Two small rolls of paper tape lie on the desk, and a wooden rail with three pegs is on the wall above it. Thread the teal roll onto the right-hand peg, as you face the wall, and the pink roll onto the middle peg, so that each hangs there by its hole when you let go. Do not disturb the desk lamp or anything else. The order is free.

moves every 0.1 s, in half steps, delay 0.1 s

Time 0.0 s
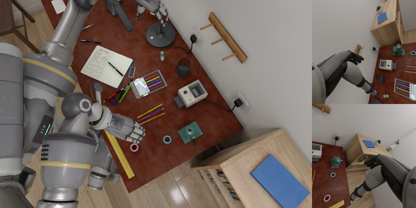C572 R468671281500600500596500472081t513490603i518589604m503590605r489590602l476588586e434629209 L486663377500600500404500529081t513510603i518411604m503411605r489410602l476412586e416674413

hold
L487506493497504497500t500497501i500503501m500504500r500504500l500503501
L465516482489508494500t500493501i500507501m500507500r500507500l500505503
L442530473484512490500t500490501i500510501m500510500r500510500l500507504
L428542464478518487500t500495500i500505500m500505500r500505500l500506503
L425550459476522487500t500496500i500504500m500505500r500505500l500502501
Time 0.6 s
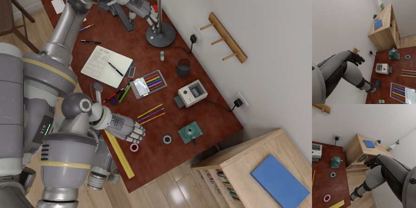C572 R468671281500600500596500472081t513490603i518589604m503590605r489590602l476588586e434629209 L475670371507599488408511537069t513501605i518420605m503419605r490419602l477419589e404685414

L429556458476524487500t500495501m500502500r500503500l500502501
L435562458476524489500t500482501i500509501m500505500e416584474
L442568457478524489500t500499500i500499500m500501500
L450574457480526490500t500491500i500505500m500503500
L461580455480528490500t500508499i500497499m500499500
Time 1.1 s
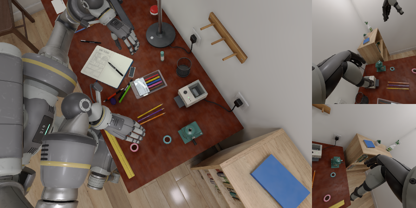C572 R468671281500600500596500472081t513490603i518589604m503590605r489590602l476588586e434629209 L458688358512593465421531553057t513493605i518424606m503423605r490422602l477421590e382709405

L471584455482528490500
L477586454486526491500m500499500
L484586450489524494500
L491584447493524494500
L496582442495522495500
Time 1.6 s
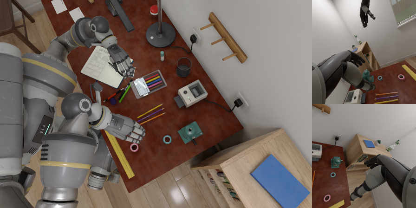C572 R468671281500600500596500472081t513490603i518589604m503590605r489590602l476588586e434629209 L452711344509586450439544566064t513499605i518423605m503423605r490422602l477421590e371726389

L499580436497520495500
L500574433501520496500
L500570431503520497500
L501568427505518497500
L502566423507516497500
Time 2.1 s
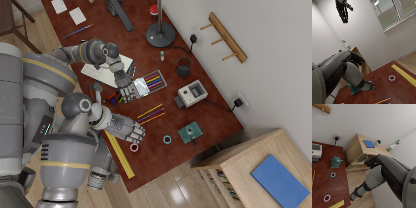C572 R468671281500600500596500472081t513490603i518589604m503590605r489590602l476588586e434629209 L451732325502586450454546576064t513499605i518423605m503423605r490422602l477421590e372733382

L504562421507516497500
L505562419509516498500
L505562419513514499500
L507562420515512497500
L509562420519512498500
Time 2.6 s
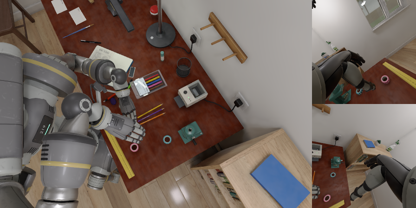C572 R468671281500600500596500472081t513490603i518589604m503590605r489590602l476588586e434629209 L453750302498591459467538586064t513499605i518423605m503423605r490422602l477421590e383740377

L509564420521512498500e553536452
L508568424523510497500e547536443
L509570428528508496500e543532440
L507568440529506496500e539526443
L506564454529506496500e529518451
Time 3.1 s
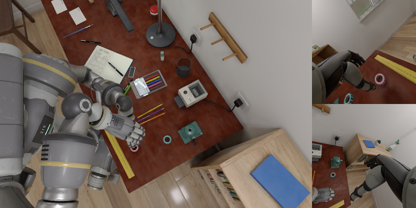C572 R468671281500600500596500472081t513490603i518589604m503590605r489590602l476588586e434629209 L455769283498598482476516596064t513499605i518423605m503423605r490422602l477421590e396749362

L502554470525504497500e520512463
L501540484521500496500
L499526494513500497500
L500516498506500499500
L500508500504500499500
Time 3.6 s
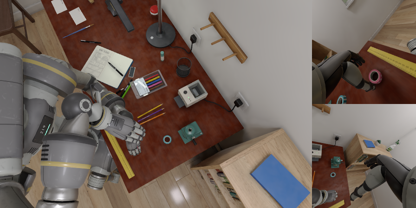C572 R468671281500600500596500472081t513490603i518589604m503590605r489590602l476588586e434629209 L455779279500600499478501598064t513499605i518423605m503423605r490422602l477421590e399751356

L500502500
hold
hold
L502512500t500498500i500503500m500502500r500502500l500502501
L502526500i500502500m500501500r500503500
L502538500500500502500t500491500i500505500m500502500l500502501
